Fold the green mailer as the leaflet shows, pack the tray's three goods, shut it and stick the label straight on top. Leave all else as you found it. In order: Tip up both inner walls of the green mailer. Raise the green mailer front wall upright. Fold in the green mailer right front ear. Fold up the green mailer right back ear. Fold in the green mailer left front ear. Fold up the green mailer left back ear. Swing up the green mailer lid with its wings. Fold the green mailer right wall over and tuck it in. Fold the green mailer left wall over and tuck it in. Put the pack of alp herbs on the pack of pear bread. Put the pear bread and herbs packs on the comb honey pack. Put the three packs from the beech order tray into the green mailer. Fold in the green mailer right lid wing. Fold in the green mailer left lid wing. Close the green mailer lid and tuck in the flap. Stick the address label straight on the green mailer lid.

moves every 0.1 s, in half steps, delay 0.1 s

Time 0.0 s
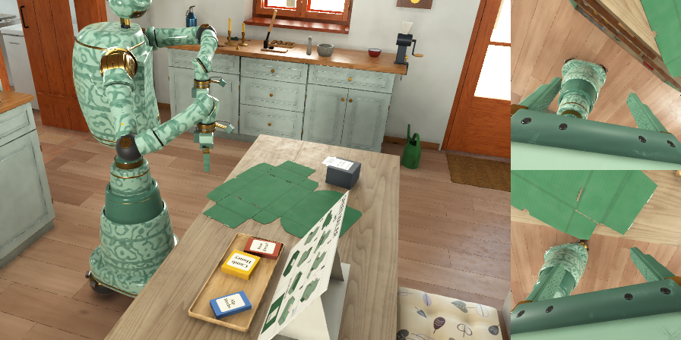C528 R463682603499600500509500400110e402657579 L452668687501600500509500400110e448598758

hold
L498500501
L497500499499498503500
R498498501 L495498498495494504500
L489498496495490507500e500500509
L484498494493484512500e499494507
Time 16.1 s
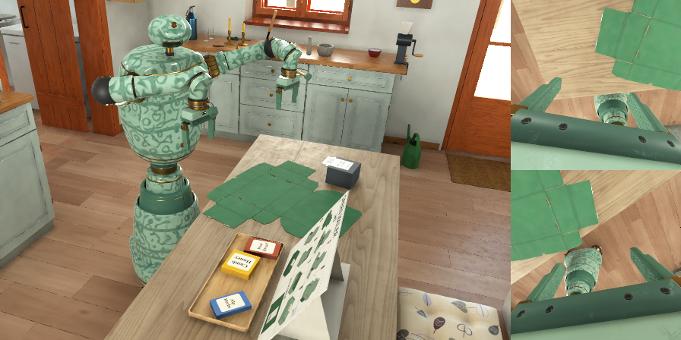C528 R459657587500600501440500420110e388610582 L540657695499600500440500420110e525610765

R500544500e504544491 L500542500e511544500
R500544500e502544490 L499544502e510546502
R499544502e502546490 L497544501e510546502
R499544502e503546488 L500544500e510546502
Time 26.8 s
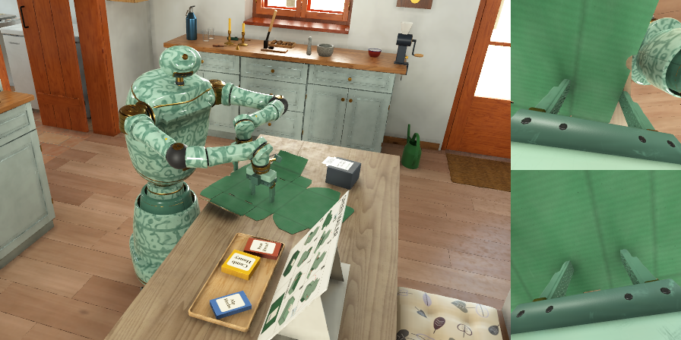C528 R516722611508599511580500440080e441671594 L498721659504600497420505560083e533666722

L512482492
L513474488
L516466487
R497528503 L520458482497498497507
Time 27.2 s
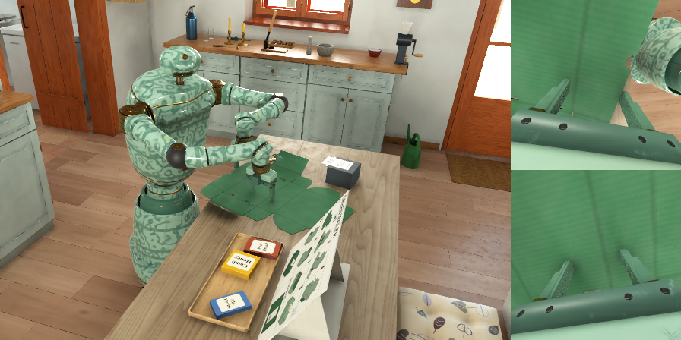C528 R516722611508599511580500440080e441671594 L499717659504600498421505560083e534664722

R497528503502498501500 L526456478
L530460473
L529466475495498496500
L502482496489498489500
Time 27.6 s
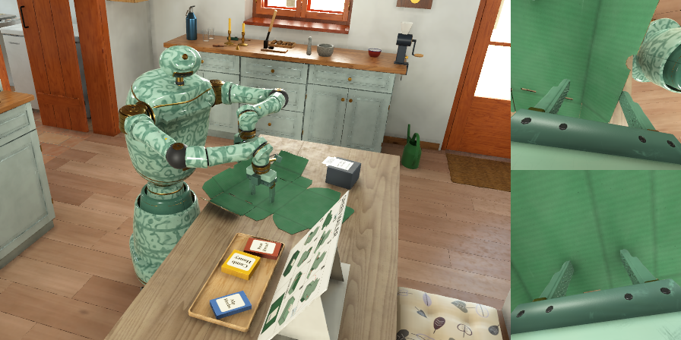C528 R516722611508599511580500440079e441671594 L502708657504600498421504561084e533657721

L471502518483498478500
L458530528479500472500e502508505
L466548525476500469500e500524496
L481546514478500474500
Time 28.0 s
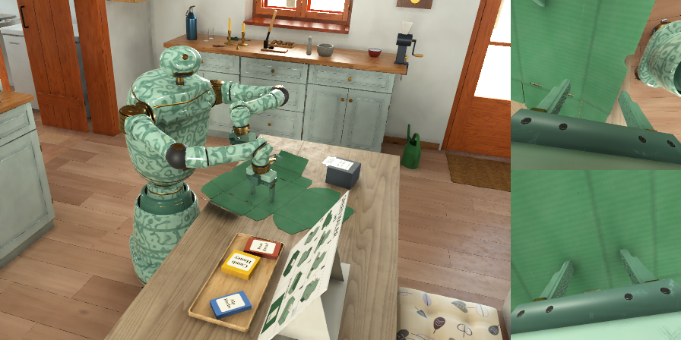C528 R516722611508599511580500440079e441671594 L498709659518598488422521559080e533656722

L498530499484500481500
L513516490
L521504485497500497500
L528488479499500497500
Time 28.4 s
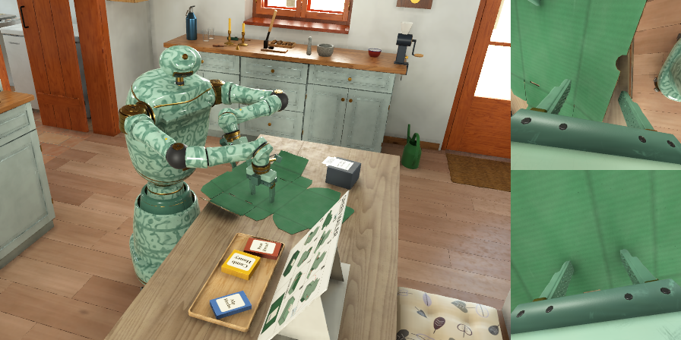C528 R516722611508599511580500440079e441671594 L497716660532592477427540555080e533660721

L531474476499500497500
L535456473
L541446469
L548452466
